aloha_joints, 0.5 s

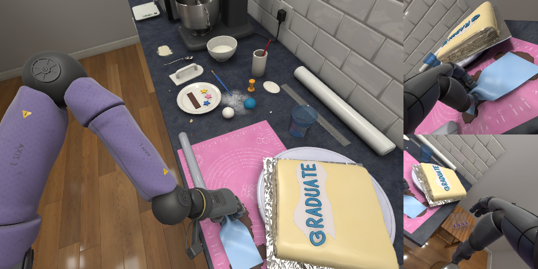R joints 126 12 -83 112 83 -98 99, 414 11 226, 0 0 -100, 100 0 0, 83, tips 17 -11 104, 26 92 107, 7 92 107. L joints -38 131 28 135 45 -52 103, 461 266 19, 2 0 -100, -100 -6 -2, 7, tips 17 -30 104, 26 -52 106, 7 -52 106. Torso joints 294. Camera 411 131 566, 11 59 -80, 94 -32 -11
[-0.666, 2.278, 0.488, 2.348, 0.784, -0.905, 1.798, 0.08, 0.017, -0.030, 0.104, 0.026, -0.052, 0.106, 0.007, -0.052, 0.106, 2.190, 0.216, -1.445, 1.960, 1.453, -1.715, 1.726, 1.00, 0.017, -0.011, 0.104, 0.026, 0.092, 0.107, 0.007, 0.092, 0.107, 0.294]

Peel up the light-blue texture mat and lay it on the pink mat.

[-0.629, 2.274, 0.477, 2.355, 0.827, -0.897, 1.768, 0.00, 0.018, -0.039, 0.101, 0.026, -0.043, 0.102, 0.007, -0.047, 0.105, 2.191, 0.216, -1.445, 1.960, 1.454, -1.716, 1.726, 1.00, 0.017, -0.011, 0.104, 0.026, 0.092, 0.107, 0.007, 0.092, 0.107, 0.294]
